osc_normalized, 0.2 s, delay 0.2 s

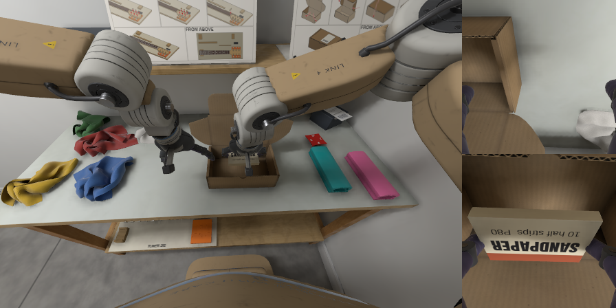R 451 -60 908, 45 0 -89, 2 100 1, 98, tips 0 -61 146, 0 54 146. L 417 114 936, 28 -7 -96, 1 100 -7, 126, tips 0 74 146, 0 -74 147. Base. Head -3 49. Camera 105 -3 1313, 65 -3 -76, -5 -100 0

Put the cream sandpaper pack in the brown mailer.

[0.002, -0.003, -0.181, 0.000, 0.000, 0.000, -0.33, 0.000, 0.000, 0.000, 0.000, 0.000, 0.000, 0.000, 0.000, 0.000, 0.000, 0.000, 0.000, -1.00, 0.000, 0.000, 0.000, 0.000, 0.000, 0.000, 0.000, 0.000, 0.000, 0.000, 0.000]
